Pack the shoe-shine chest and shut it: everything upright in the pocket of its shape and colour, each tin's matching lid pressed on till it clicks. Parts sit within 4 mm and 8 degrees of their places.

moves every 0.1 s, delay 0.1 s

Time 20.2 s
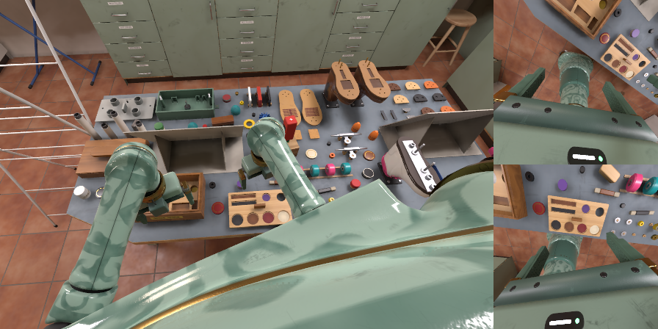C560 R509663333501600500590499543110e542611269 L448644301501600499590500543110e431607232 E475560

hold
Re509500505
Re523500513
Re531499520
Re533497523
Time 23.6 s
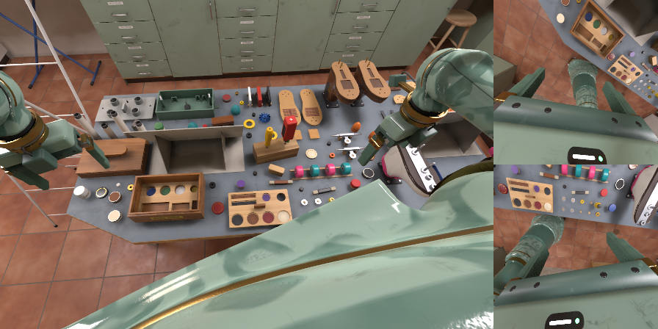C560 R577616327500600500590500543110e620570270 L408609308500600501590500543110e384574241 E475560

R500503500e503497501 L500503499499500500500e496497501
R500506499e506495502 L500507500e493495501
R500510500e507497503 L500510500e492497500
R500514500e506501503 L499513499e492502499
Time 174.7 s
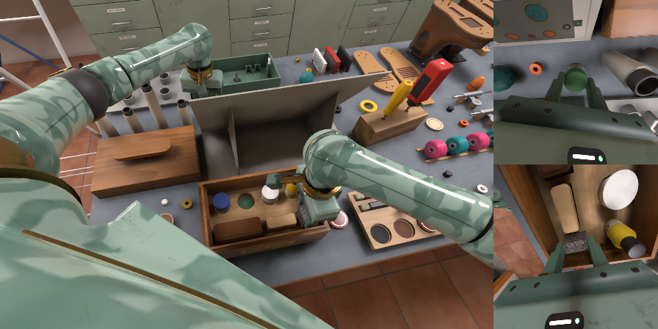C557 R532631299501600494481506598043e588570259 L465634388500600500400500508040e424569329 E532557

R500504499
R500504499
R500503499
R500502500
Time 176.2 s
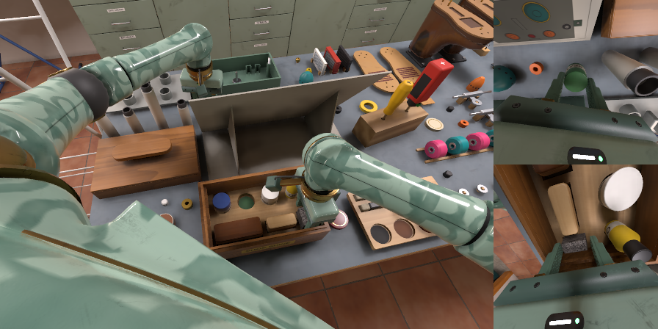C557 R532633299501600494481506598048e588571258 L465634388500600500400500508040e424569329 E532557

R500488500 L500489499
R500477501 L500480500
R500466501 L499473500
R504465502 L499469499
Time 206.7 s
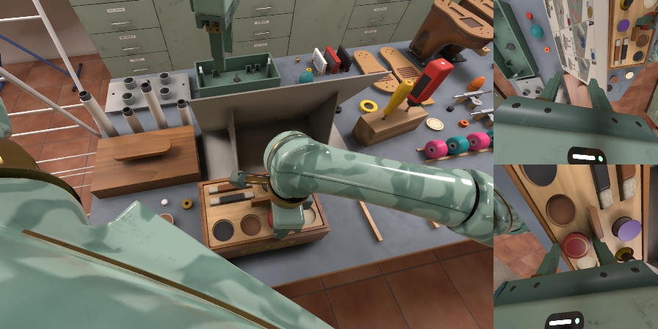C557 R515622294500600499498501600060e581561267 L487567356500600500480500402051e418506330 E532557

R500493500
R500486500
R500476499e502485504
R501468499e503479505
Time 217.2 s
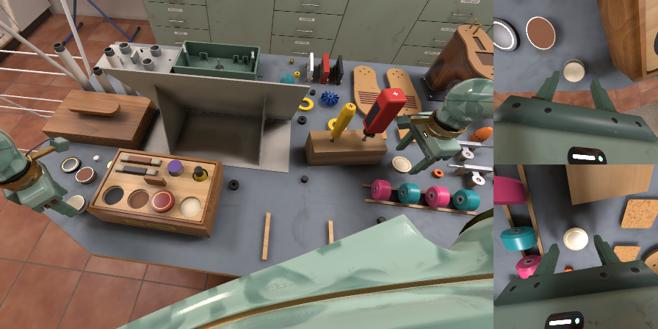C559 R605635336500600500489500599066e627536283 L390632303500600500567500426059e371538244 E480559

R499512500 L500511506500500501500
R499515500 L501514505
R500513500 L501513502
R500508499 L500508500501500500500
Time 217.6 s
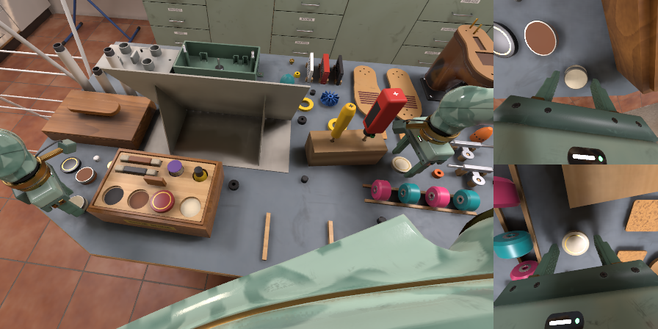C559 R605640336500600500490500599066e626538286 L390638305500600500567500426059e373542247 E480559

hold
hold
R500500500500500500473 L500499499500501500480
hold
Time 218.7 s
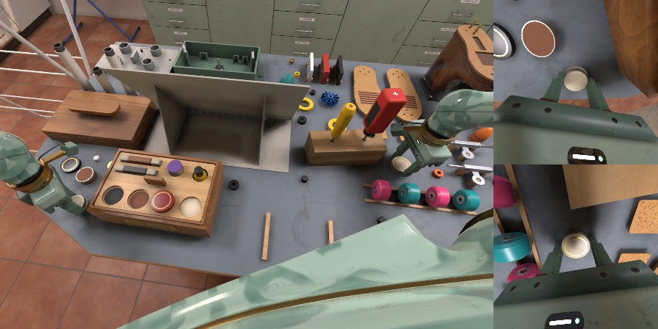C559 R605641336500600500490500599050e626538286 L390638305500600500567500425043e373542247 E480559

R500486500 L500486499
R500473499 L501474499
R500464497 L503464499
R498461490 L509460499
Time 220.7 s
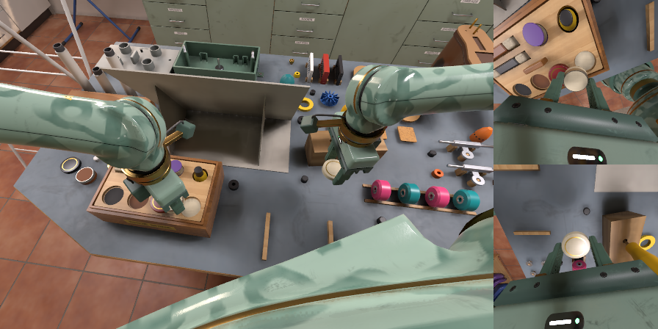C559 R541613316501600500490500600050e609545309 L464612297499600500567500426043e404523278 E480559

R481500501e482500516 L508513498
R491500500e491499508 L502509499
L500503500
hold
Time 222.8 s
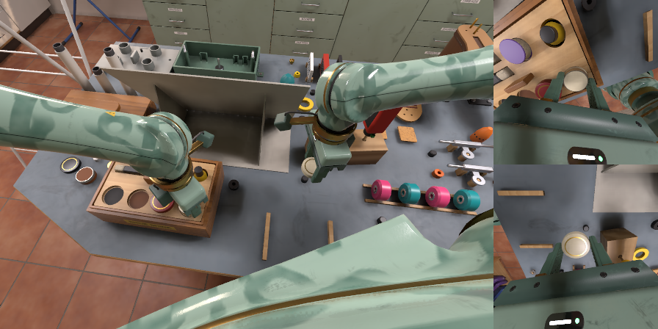C559 R534613316500600500490500600050e605545313 L468620298500600500567500425043e406529280 E480559

hold
L500499499
hold
hold
L500500500
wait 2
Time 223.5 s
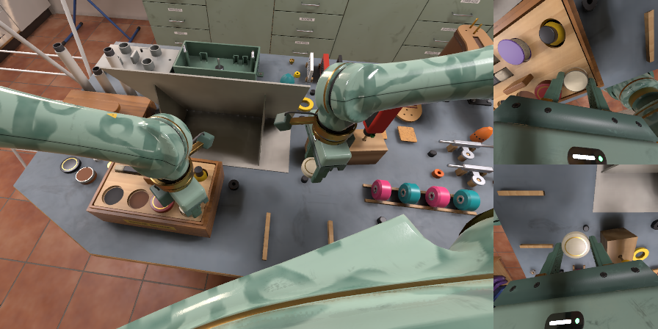C559 R534613316500600500490500600050e605545313 L468620298500600500567500425043e406530280 E480559

L500500499500500500510
hold
hold
hold
R498499499 L500497500
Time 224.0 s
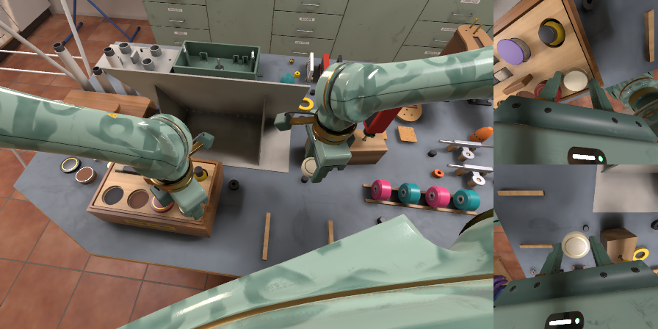C559 R534613316500600500490500600050e605545313 L468621298500600500567500425053e406530280 E480559

R493499497 L500492500
R484498495 L499484500
R472496492 L498473500
R462495489 L494469502500501500500
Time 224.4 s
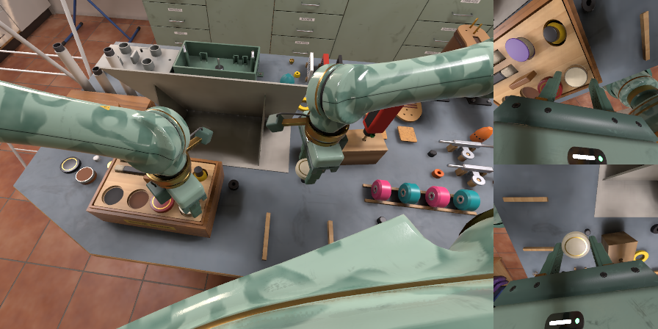C559 R527612314500600500490500600050e598546318 L467613298500600500567500425053e405524279 E480559

R456494487 L484476505500503500500
R453494487 L473486509500504500503
R451494486 L462496512500506500500
R451494486 L456503514500507499500
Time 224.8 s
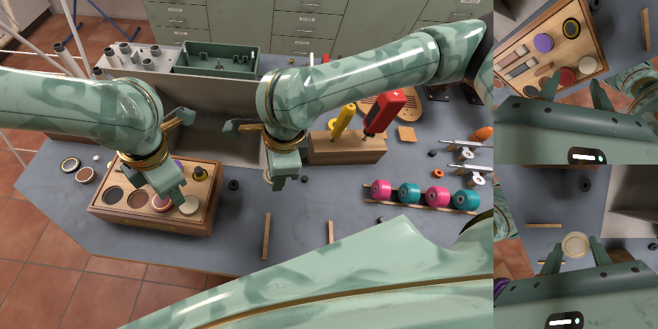C559 R507610309501600500490500600050e575546328 L456607302500600500562500421056e396521273 E480559

R451494485 L454506515500507499500
R451493485 L454506515500507500500
R452494486 L454505516500507501500
R452494486 L454505516500507500500
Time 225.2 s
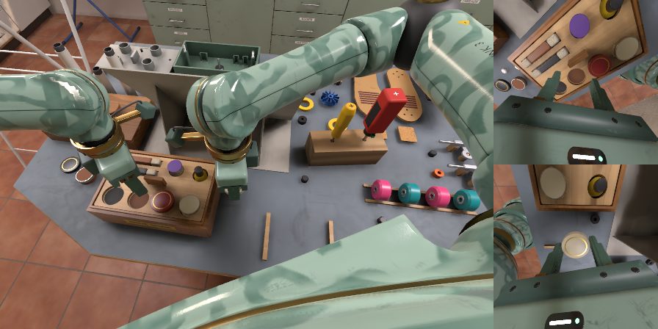C559 R485607302501600500490500600050e551544331 L435609309500600500553500415056e385525264 E480559

R452494487e451500494 L453505516500508500500
R455495487 L453505515500508500503
R463498489 L454505516501507500500
R474502493 L454505516501507500500
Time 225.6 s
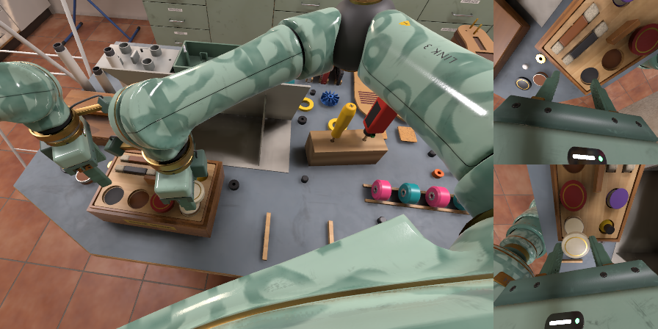C559 R466606296501600500490500600050e531544328 L414612316501600500543499410059e379530257 E480559

R487509497 L454505516501507501500
R496512499 L456508516500507501500
R500508500 L460516514500506500500
L469525512501505500500
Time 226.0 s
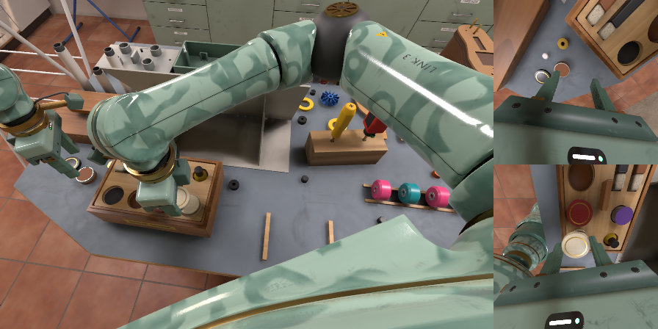C559 R463610296500600500490500600050e527547326 L395616322501600499534499406059e378536255 E480559

L480533507501503501500
L491534504501502501500
L499527502e507513507
L501518501
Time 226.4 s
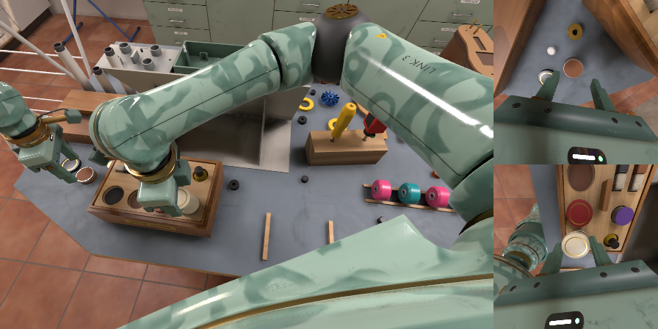C559 R463610296500600500490500600050e528547326 L389630324500600499531499405059e380545258 E480559

L501508500
hold
hold
hold
hold
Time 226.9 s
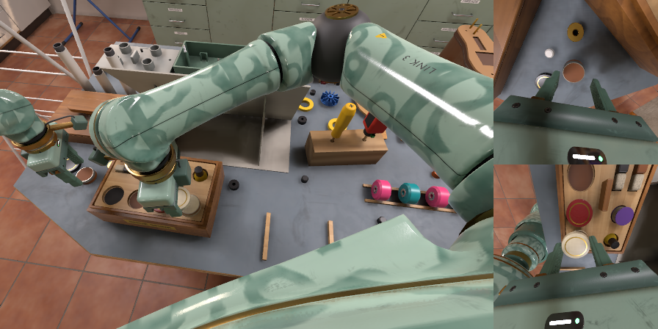C559 R463610296500600500490500600050e528547326 L389632324500600500531500405059e381546258 E480559

R502503500
R505508501
R508514503
R509517503
R506515502
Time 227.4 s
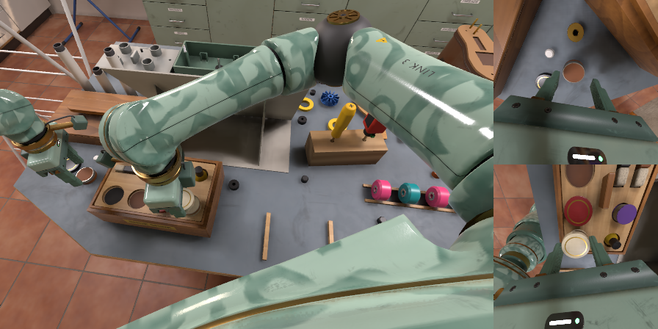C559 R465614297500600500490500600050e531551326 L389632324500600500531500405059e381545258 E480559

R502511501
hold
hold
hold
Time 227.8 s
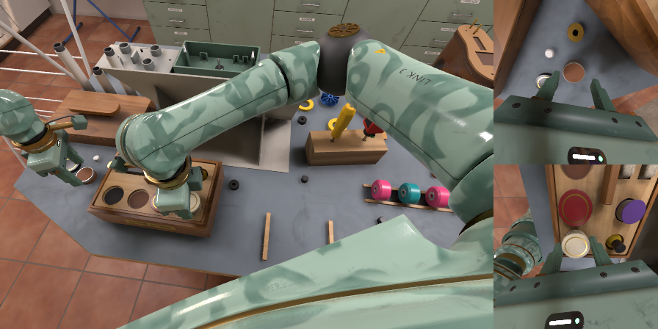C559 R466618297500600500490500600050e531553326 L389632324500600500531500405059e381545258 E480559

R500500499
R500502499
R500503500
R500504500
R501504499
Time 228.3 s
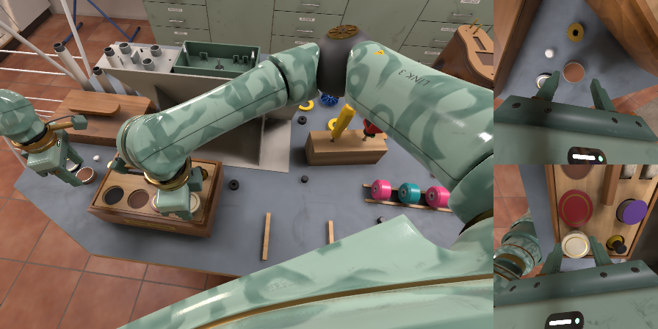C559 R466619297500600500490500600050e531553326 L389632324500600500531500405059e381545258 E480559

R501505499
R500504500
R500505500
R500507500
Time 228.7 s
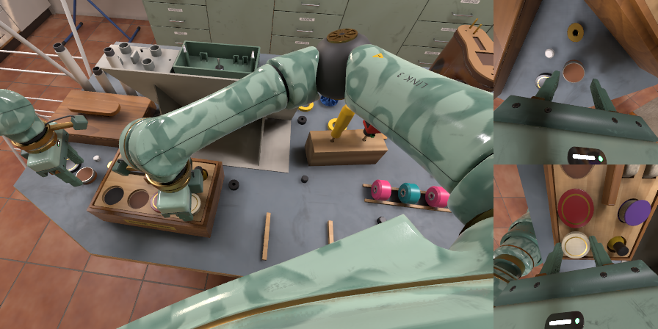C559 R466620297500600500490500599050e531554326 L389632324500600500531500405059e381546259 E480559

R500509500
R501510500
R501511500500500500500e502511497
R501511500
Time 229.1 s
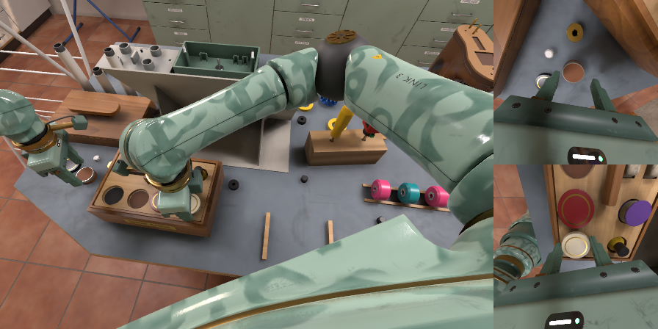C559 R466621297500600500490500599050e531555326 L389632324500600500531500405059e381546259 E480559

hold
hold
L501506504
L501511507
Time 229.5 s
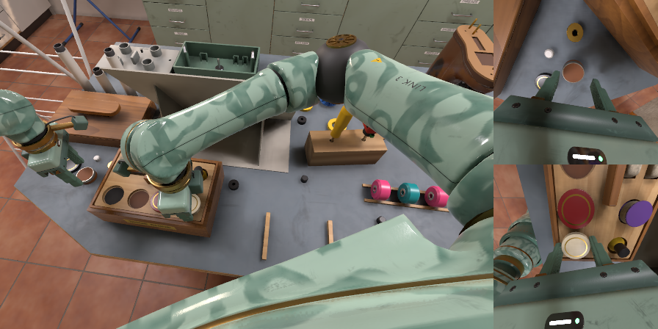C559 R466621298500600500490500599050e531556325 L389632324500600500531500405059e381547259 E480559

L501514505
L500514502
L499508501
hold
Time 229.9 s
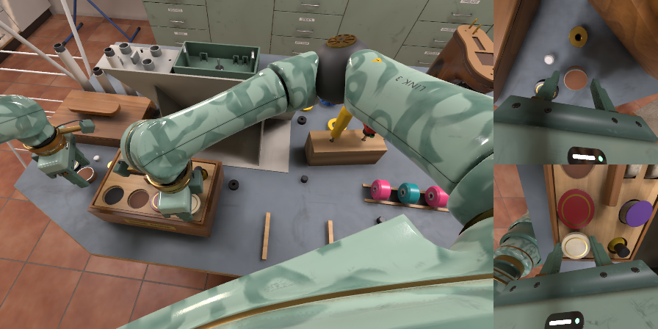C559 R466621297500600500490500599050e531556325 L389638326500600500531500405059e384550261 E480559

L500500500
L500500500500500500480
hold
hold
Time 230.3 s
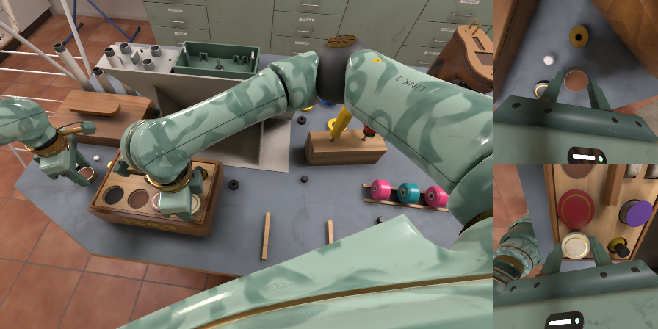C559 R466621297499600500490500599050e531556325 L389639326500600500531500405043e384550261 E480559

hold
hold
L500500501500500500494
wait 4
L499500500
hold
L499501501
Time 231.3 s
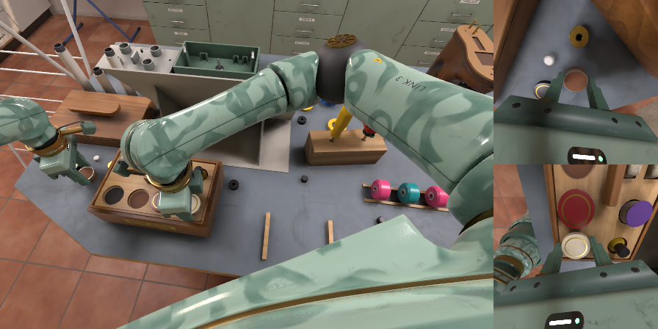C559 R466621297499600500490500599050e531556325 L389639326500600500531500405043e384550261 E480559

hold
hold
R501505500
R501501499500500500510
R501500499
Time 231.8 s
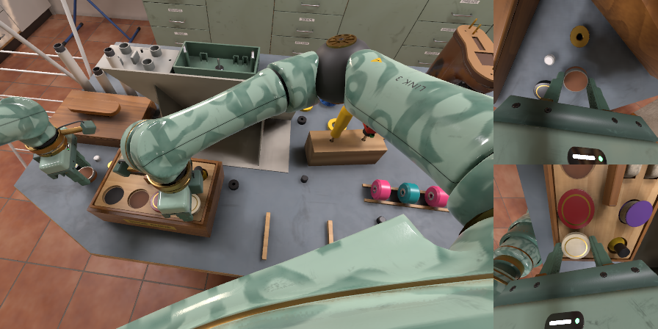C559 R466621297499600500490500599050e532556325 L389638326500600500531500405043e384550261 E480559

hold
hold
R500499500 L500500499
R500493500 L500495499
R500486500 L500487500
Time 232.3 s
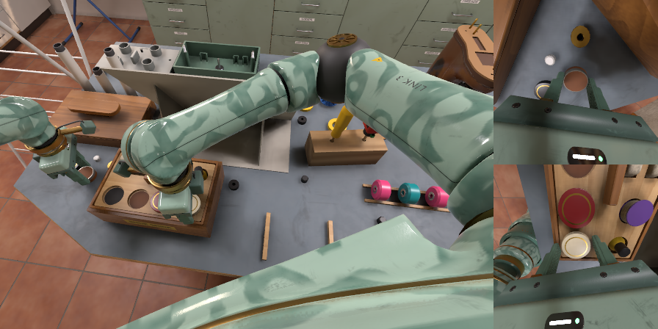C559 R466621297500600500490500599060e532555325 L389638326500600500531500405043e384550261 E480559

R503479500501501499500 L502475500
R506475500500503499500 L503466498
R514482501499508500500 L508460495499498500500
R522494502499513500500 L515461492
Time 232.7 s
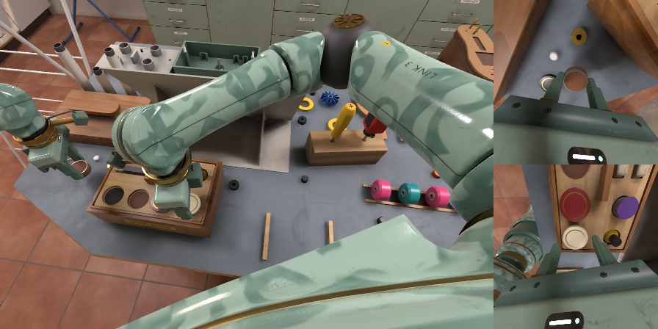C559 R468612297500600500493500600060e534548328 L390626326500600500531500405043e380542258 E480559

R529500503500516499500 L525467488500497500500e493475495
R532501504500518499500 L534475483500496500500
R533502504499519499500 L541485479499495500500
R533502503499519498500e531499503 L544493477499494500500
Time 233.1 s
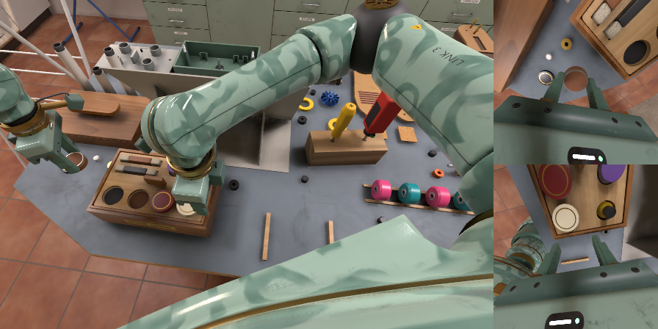C559 R480611299500600500518500598060e546545331 L402613320499600501536501407043e378532255 E480559

R534502503499518498500 L546498477499494500500
R533502503499518498500 L547500477499494499500
R533502504500519499500 L547501477499494500500
R533502504500519499500 L544500478500494500500
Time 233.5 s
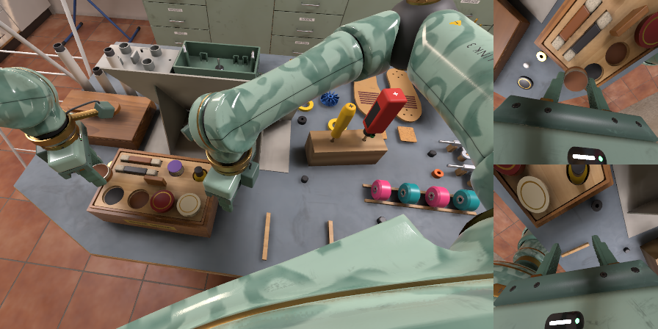C559 R495612301502600498545501589060e560544331 L422613311500600500544500410043e380529259 E480559

R534502503500518498500 L538502481500496500500
R533501504500518498500 L529505485500497500500
R532501504500519498500 L517510491
R533502503499519498503 L508513496500499499500
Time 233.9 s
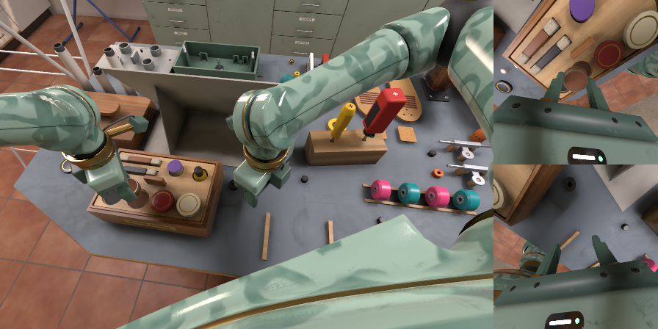C559 R509613303503600497569500573060e575542329 L437614304499600501550501413043e384529264 E480559

R533502503500518499500 L502509498
R533502503500518498500 L500503499
R533501504500519498500
R533501504500519498500 L500500500
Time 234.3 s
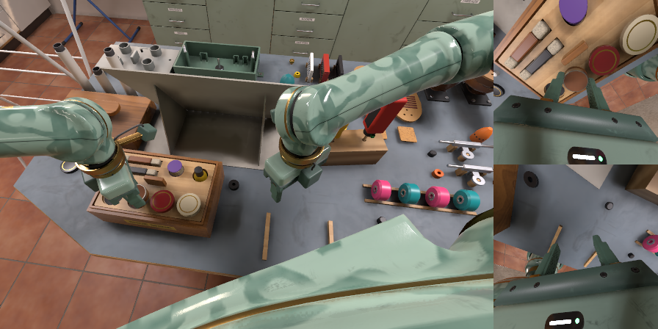C559 R524614304504600496586498551063e591541323 L438618303500600500550500414043e384531264 E480559

R533502504500518498500
R532502503500518498500
R532502503500519498500
R533502503501519498500
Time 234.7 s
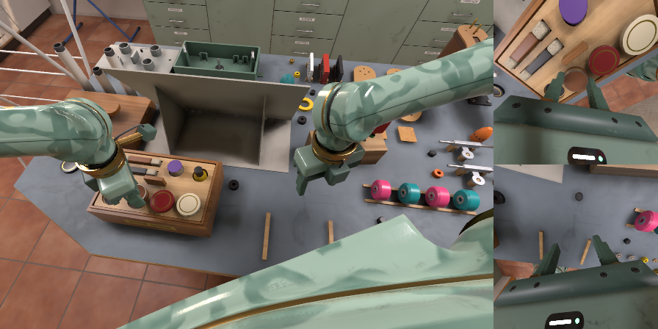C559 R538615306505600495597496524063e606540312 L438618303500600500550500414043e384531264 E480559

R533501504501519498500
R533501504500518498500
R533502504500518498500
R533502503501519497500
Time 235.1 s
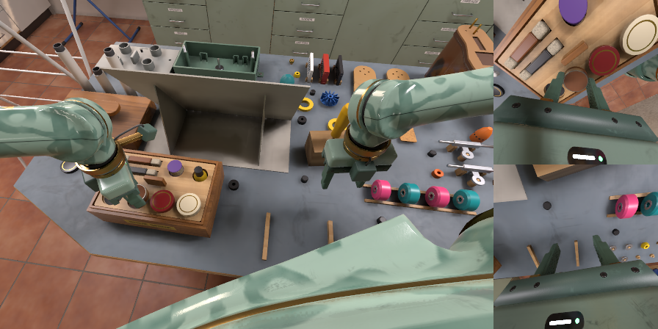C559 R553616308506600494600494496063e619538299 L438618303500600500550500414043e384531264 E480559

R532501503501519497500
R530501504501517498500
R519501502500510499500
hold
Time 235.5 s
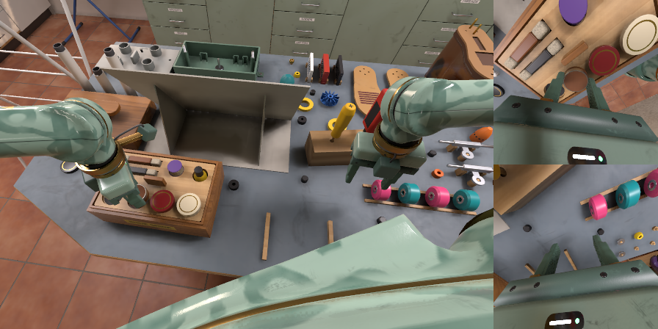C559 R566616310507600493595491470063e625537288 L438618303500600500550500414043e384531264 E480559

R500500500
hold
hold
hold
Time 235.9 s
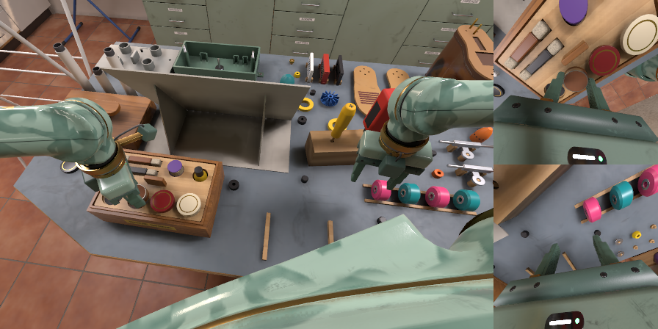C559 R566616310507599493595491469063e625537288 L438618303500600500550500414043e384531264 E480559

hold
L501500499
hold
L500499499
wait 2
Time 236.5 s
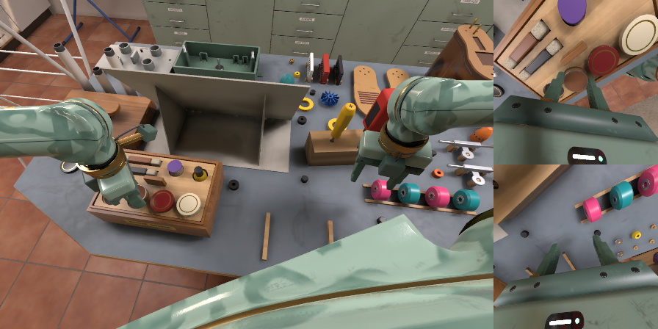C559 R566616310507599493595491469063e625537288 L438618303500600500550500414043e384531264 E480559

R514500502501508499500 L500499500499500500500
R527501504502516498500
R533501504501519498500 L500499499
R534501504501519498500
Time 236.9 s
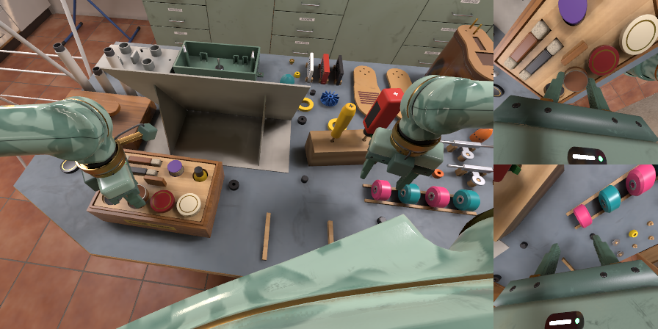C559 R576617312508599493587490452063e628536280 L438617303500600499550500413043e384531264 E480559

R533501504501519497500
R533502504501519497500e507500478
R533502503501519498500
R533501503501518498500
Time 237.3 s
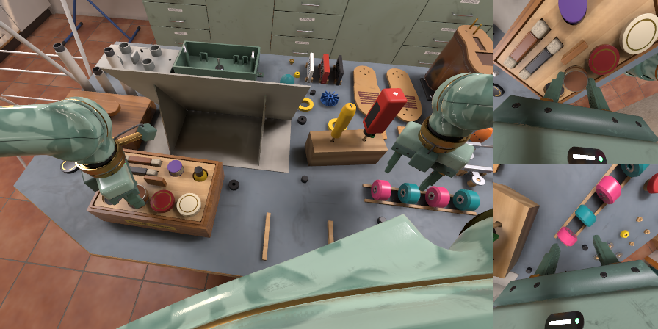C559 R590618313509599492569488429063e631535270 L438617303500600499550500414043e384531264 E480559

R533501504501518497500
R533502504502519497500
R533502504502519497500
R533501504501519497503e501502490
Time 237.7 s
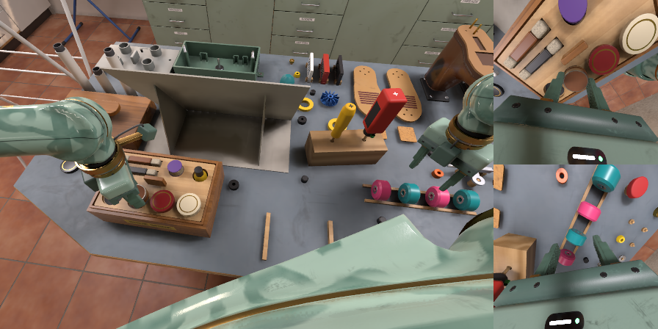C559 R605619315510599491545487412063e632534264 L438617303500600499550500414043e384531264 E480559

R532501504501518497500
R532501504502518497500
R533501503502518497500
R533501503501518497500
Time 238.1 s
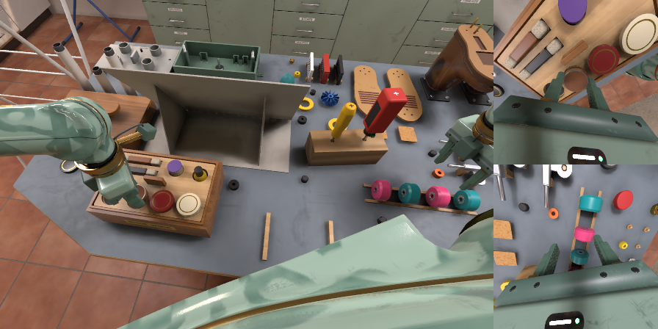C559 R619619317511599490519488403066e633533260 L438617303500600499550500413043e384531264 E480559

R533502504501519497500e500503500
R533502504502518497500
R533501504502518497500
R532501503502518497500
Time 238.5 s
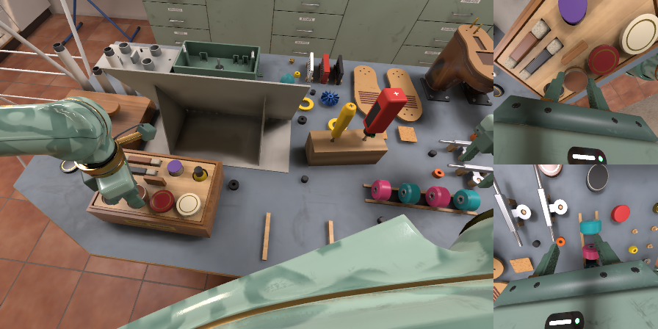C559 R634620319512599489490490401066e633534261 L438617303500600500550500414043e384531264 E480559

R532501504502518496500
R533501504502518496500
R533502504502518497500e499503506
R533502503502518497500e499504507
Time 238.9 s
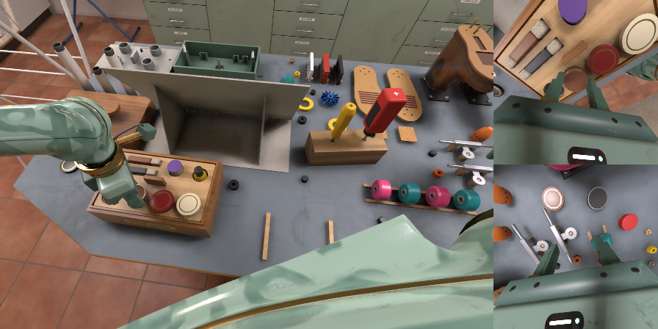C559 R648620321513598488463493407066e632534264 L438617303500600500550500413043e384531264 E480559

R533501504502518496500e499504512
R532501504502518496500
R529503503502516497500
R524505502502514497500
